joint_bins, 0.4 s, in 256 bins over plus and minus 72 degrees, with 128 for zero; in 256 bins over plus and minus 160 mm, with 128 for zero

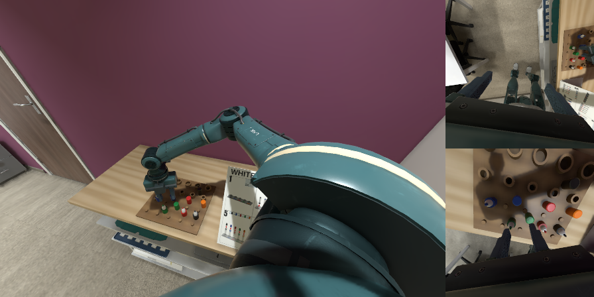R joints 84 40 -109 84 88 -67 87, 503 -227 98, -1 0 -100, -66 -75 0, 39. L joints 125 38 -97 105 -60 97 -113, 393 140 443, 0 0 -100, 0 -100 0, 110. Torso joints 483. Base. Head -52 36. Camera 83 -69 626, 50 -64 -59, -79 -62 0

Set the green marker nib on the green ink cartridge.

123 120 129 119 127 130 122 91 128 128 128 128 128 128 128 255 128 128 128 128 128 128
